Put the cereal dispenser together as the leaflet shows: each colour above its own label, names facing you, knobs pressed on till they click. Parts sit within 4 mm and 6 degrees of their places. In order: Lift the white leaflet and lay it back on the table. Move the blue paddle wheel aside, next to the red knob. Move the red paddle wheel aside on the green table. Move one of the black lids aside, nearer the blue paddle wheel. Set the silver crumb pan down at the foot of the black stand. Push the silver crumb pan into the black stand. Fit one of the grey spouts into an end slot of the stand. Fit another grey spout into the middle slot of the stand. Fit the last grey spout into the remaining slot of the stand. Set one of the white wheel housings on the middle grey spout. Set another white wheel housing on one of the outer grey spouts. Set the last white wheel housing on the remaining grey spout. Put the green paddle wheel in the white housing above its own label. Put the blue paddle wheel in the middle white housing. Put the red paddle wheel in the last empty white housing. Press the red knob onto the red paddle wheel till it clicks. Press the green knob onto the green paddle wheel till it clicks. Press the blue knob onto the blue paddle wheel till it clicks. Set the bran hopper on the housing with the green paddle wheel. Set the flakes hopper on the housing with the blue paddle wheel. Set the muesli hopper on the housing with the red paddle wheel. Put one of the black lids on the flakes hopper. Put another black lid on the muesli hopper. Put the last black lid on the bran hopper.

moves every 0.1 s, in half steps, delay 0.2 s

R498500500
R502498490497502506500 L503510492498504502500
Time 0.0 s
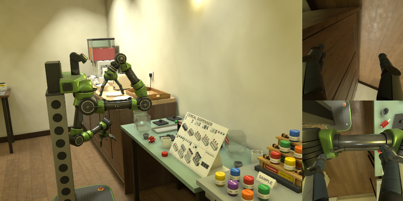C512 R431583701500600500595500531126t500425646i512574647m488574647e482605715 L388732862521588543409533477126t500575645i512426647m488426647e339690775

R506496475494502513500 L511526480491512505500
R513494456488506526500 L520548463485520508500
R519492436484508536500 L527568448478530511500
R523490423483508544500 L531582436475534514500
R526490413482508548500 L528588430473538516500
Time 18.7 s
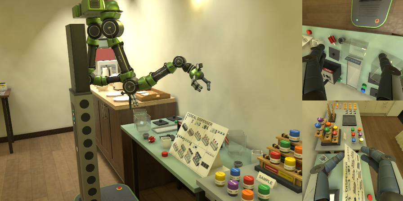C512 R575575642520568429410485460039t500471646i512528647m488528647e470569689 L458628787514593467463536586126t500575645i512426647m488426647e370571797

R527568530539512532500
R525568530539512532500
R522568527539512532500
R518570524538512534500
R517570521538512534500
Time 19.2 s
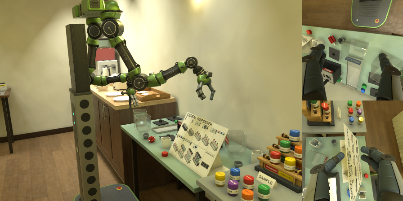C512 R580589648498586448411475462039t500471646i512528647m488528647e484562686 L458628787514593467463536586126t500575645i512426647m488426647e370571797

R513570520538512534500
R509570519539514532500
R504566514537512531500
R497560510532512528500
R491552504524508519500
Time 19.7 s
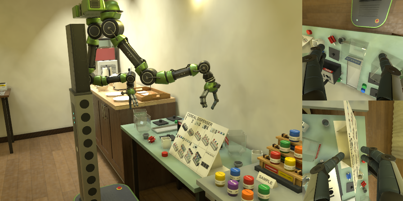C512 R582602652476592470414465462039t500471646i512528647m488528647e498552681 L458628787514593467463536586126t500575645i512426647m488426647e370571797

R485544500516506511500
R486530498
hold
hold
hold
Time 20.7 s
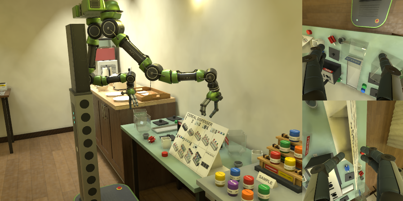C512 R579615652465592484416461461032t500475646i512524647m488524647e501549678 L458628787514593467463536586126t500575645i512426647m488426647e370571797

R463558485t500513495i500490497m500490497
R466554486t500505498i500496499m500496499
R475538491t500510497i500492498m500492498
Rt500493503i500503502m500503502
Rt500492504
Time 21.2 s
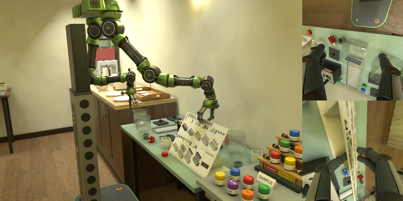C512 R573625650464592484417460462015t500484643i512517645m488517645e497552677 L458628787514593467463536586126t500575645i512426647m488426647e370571797

Rt500493503i500500502m500500502
Rt500499500i500496500m500496500
Ri500495500m500495500
Ri500495500m500495500
Ri500495500m500495500
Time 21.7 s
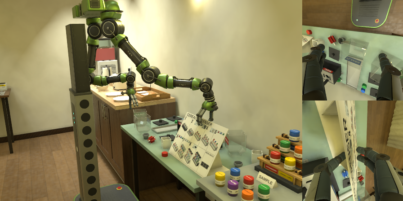C512 R573626649464592484417460462019t500479645i512516647m488516647e497552677 L458628787514593467463536586126t500575645i512426647m488426647e370571797

Ri500495500m500495500
Rt500499500i500495500m500495500
Ri500495500m500495500
Ri500495500m500495500
Rt500501500i500499499m500499499
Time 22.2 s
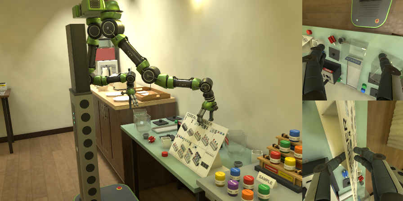C512 R573626649464592484417460462013t500479645i512509647m488509647e497552677 L458628787514593467463536586126t500575645i512426647m488426647e370571797

Rt500509497i500494497m500494497
Rt500502500i500497500m500497500
Rt500503501
Rt500501502i500503501m500503501
Rt500503501
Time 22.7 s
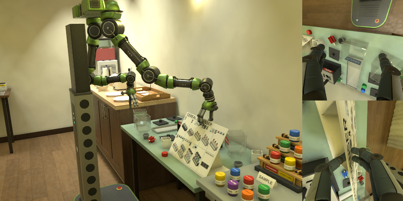C512 R573626649464592484417460462005t500482645i512505646m488505646e497552677 L458628787514593467463536586126t500575645i512426647m488426647e370571797

Rt500505500
Rt500505500
Rt500505500
Rt500508497i500494498m500494498
Rt500518490i500486493m500486493
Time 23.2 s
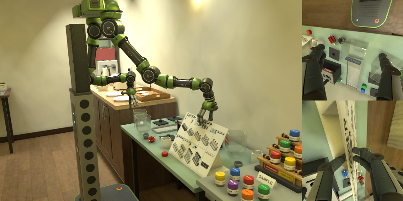C512 R573626650464592484417460462002t500488646i512507646m488507646e497552677 L458628787514593467463536586126t500575645i512426647m488426647e370571797

Rt500526483i500478488m500478488
Rt500526483i500478488m500478488
hold
hold
hold
R483490495
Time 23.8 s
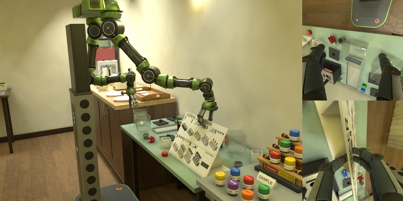C512 R573626649464592484417460462000t500491644i512505645m488505645e497552677 L458628787514593467463536586126t500575645i512426647m488426647e370571797

R468482487
R453476481
R448474479
R444474478
R444476478
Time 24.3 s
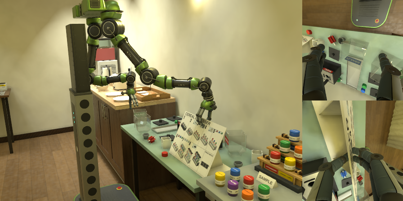C512 R569624648464592484417461462000t500491644i512505645m488505645e491556677 L458628787514593467463536586126t500575645i512426647m488426647e370571797

R444476476
R446474477
R452468480t500524486i500478488m500478488
R462460481
R478460475
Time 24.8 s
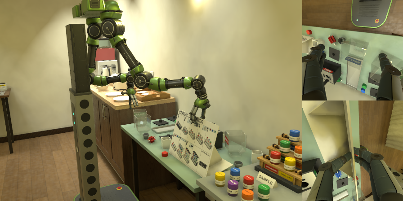C512 R559620643464592484416461461000t500492643i512505646m488505646e483561677 L458628787514593467463536586126t500575645i512426647m488426647e370571797

R491466466
R502478457
R507486454
R506492464
hold
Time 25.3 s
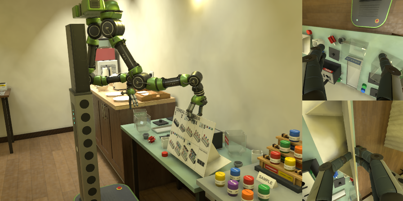C512 R556614637464592484417461462000t500492643i512505646m488505646e483561675 L458628787514593467463536586126t500575645i512426647m488426647e370571797

hold
hold
R498496501t500523487i500477487m500477487
hold
hold
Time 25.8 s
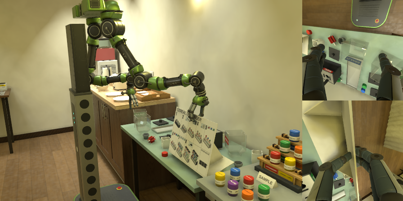C512 R557614633464592484417460462000t500492643i512505646m488505646e484560673 L458628787514593467463536586126t500575645i512426647m488426647e370571797

hold
hold
R501508504
R505518505
R507526506
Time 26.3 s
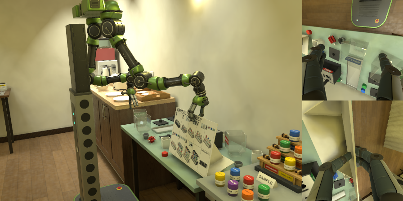C512 R557614633464592484417461462000t500491643i512505646m488505646e484560673 L458628787514593467463536586126t500575645i512426647m488426647e370571797

R507526506
R512522508
R518518511
R529514516
R538514521
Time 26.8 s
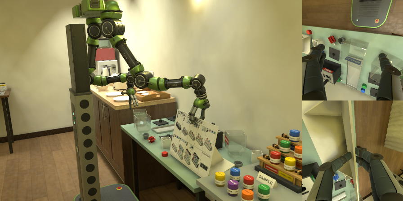C512 R559619634464592484417460462000t500491643i512505646m488505646e486558673 L458628787514593467463536586126t500575645i512426647m488426647e370571797

R544514523
R545516523
R545518523
R544520523
R542520522
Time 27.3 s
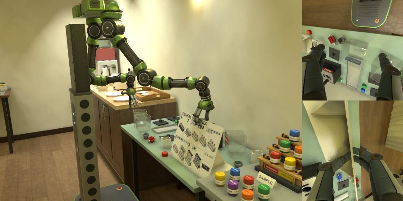C512 R567622638464592484417460462000t500491644i512505646m488505646e494553673 L458628787514593467463536586126t500575645i512426647m488426647e370571797

R536520518t500518491i500482490m500482490
R525514513t500506497i500494497m500494497
Rt500500499i500501500m500501500
Rt500499499i500503500m500503500
Rt500498499i500504500m500504500
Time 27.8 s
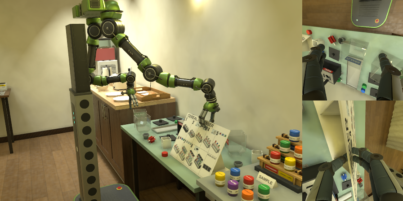C512 R574626641463592484417460462000t500489644i512504645m488504645e501547673 L458628787514593467463536586126t500575645i512426647m488426647e370571797

Rt500497500i500504500m500504500
Rt500486501i500515501m500515501
R498498501t500486501i500515501m500515501
Rt500491501
Ri500506500m500506500
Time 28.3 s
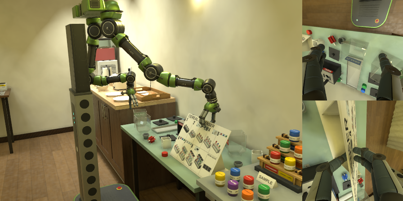C512 R575626642464592484417460462017t500480645i512515646m488515646e501547673 L458628787514593467463536586126t500575645i512426647m488426647e370571797

Ri500503500m500503500
hold
hold
R509474507 L514492518502506499500t500491500i500509500m500509500
R522448512 L533484536505512497500t500488500i500512500m500512500
R536422520500498500500 L556476559507520496500t500489500i500511500m500511500
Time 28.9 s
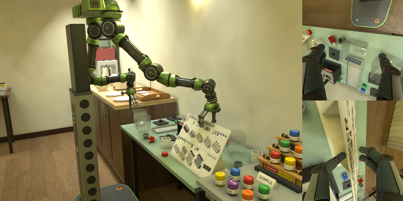C512 R575626642464592484417460462032t500475645i512524647m488524647e501547673 L458628787514593467463536586126t500573646i512428647m488428647e370571797

R542412526500492500500 L572470576510526494500t500489499i500511499m500511499
R536426533501478502500 L582466585512528493500t500489500i500511500m500511500
R525448538501464502500 L587462591512530493500t500489500i500511500m500511500
R512470541503454505500 L588460593514530494500t500488500i500512500m500512500
R504486545503450505500t500503500i500496500m500496500 L590460594514532496500t500489500i500512500m500512500
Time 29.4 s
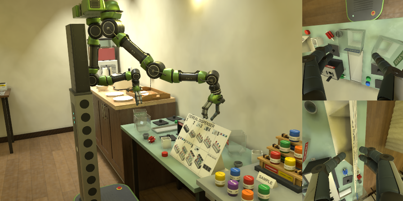C512 R582613646465592481420460454032t500475645i512524647m488524647e505544674 L472623801512595470479532592090t500554646i512447647m488447647e382573795

R502494546503450505500t500511500i500489500m500489500 L591460592514532496500t500489500i500512500m500512500
R499500548503450505500t500509500i500492500m500492500 L592460588515532498500t500496500i500503500m500503500
R498504551503448505500t500507498i500494498m500494498 L594460587516530500500t500480496i500515498m500515498
R496508553505448505500t500502500i500497500m500497500 L595458583518530501500t500495500i500504500m500504500
R494510552505448505500t500506498i500495499m500495499 L600458582520530502500t500481497i500515498m500515498
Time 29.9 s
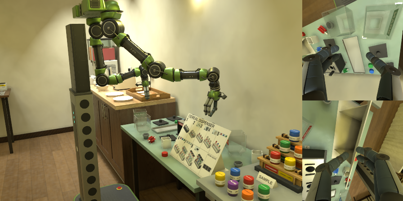C512 R583612655470591471441459430014t500484645i512515646m488515646e506545679 L489616818508597476500524597061t500539645i512461646m488461646e402573797

R491512554505448505500t500516493i500487495m500487495 L601456578524532503500t500505502i500497501m500497501
R489514553505448505500t500500501i500499500m500499500 L602456574526532503500t500506501
R487518554505448505500t500507497i500493498m500493498 L599456569528530504500
R485520554503448505500t500492504i500506503m500506503 L588462558526526503500i500497500m500497500
R483520553503448505500t500504498i500497499m500497499 L570468547522522502500
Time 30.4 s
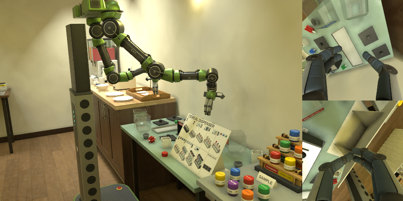C512 R583614665478591465470460413000t500491643i512508644m488508644e504547684 L509608833502599490520510598055t500536646i512464647m488464647e422569802

R480522550505448505500t500494503i500505502m500505502 L545478531
R478524550505450505500 L522486517508508500500
R474526549505450505500
R470528548505448505500m500502501
R468528547505448505500
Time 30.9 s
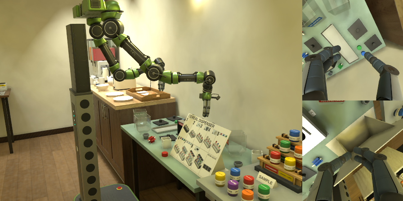C512 R580619674488591461503461408007t500487645i512511646m488511646e501550688 L519604840500600500529500596057t500538646i512463647m488463647e431566804

R467528545507448506500
R466530547507450506500
R465530544507450504500
R463532544505450504500
R461532543505448504500
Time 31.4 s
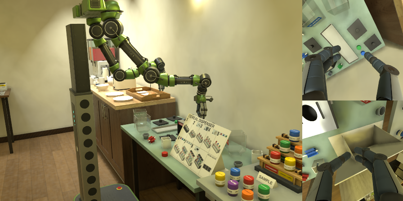C512 R574626684499593463538466414008t500487645i512512646m488512647e496555692 L519604839500600500529500596057t500538646i512463647m488463647e431566804

R461532543505448505500
R461532543505448505500
R461532543505448505500
R460532541507448506500
R460532541507448504500
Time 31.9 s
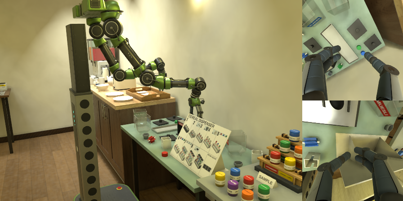C512 R568632691508594467564470429008t500487645i512512646m488512647e489560696 L519604839500600500529500596057t500538646i512463647m488463647e431566804

R458532538507448504500
R458532538507448504500
R456530538507450506500
R456530538507450504500
R457530536507450504500
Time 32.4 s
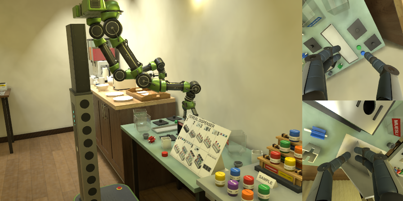C512 R560639699515596476587475457008t500487645i512512646m488512647e482563698 L519604840500600500529500596057t500538646i512463647m488463647e431566804

R457530536507448504500
R455530533507448504500
R455530533507448504500
R454532531507450504500
R456530529507450504500
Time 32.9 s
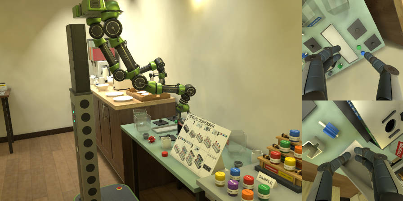C512 R553645706519597486597479485008t500487645i512512646m488512647e475566700 L519604840500600500529500596057t500538646i512463647m488463647e431566804

R457530527507450506500
R459530526507448506500
R462532525509448507500
R464534523509448505500
R467534520509450505500
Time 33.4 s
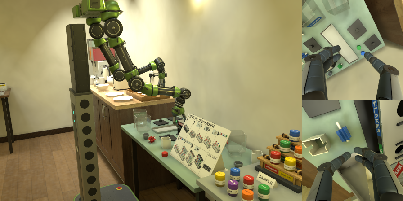C512 R544652712518598498596482520008t500487645i512512646m488512647e470568701 L519604840500600500529500596057t500538646i512463647m488463647e431566804

R470536517507454504500
R478536512505462504500
R485538508504474501500
R493536504
R496528501
